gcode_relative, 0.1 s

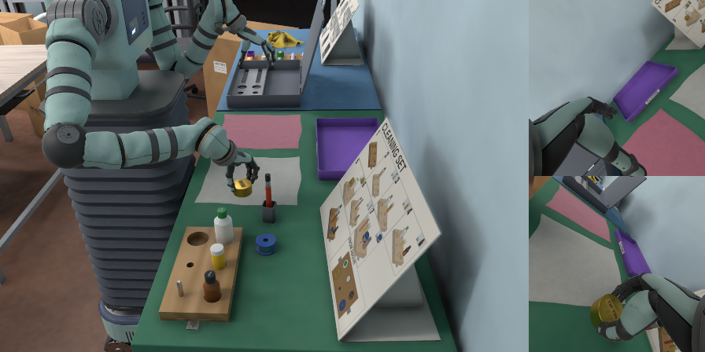R 364 -271 92, 1 0 -100, 68 73 0, 43, tips 13 12 104, 20 68 105, 6 67 105. L 373 156 255, 0 0 -100, -100 0 0, 81, tips 13 10 103, 18 -89 104, 3 -90 105. Base. Camera 522 -1268 763, -8 84 -54, 100 7 -4

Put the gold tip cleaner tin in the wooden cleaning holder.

T1 G91 G1 X-19.1 Y-13.3 Z0.0 A0.0 B0.3 C2.8 S28.0
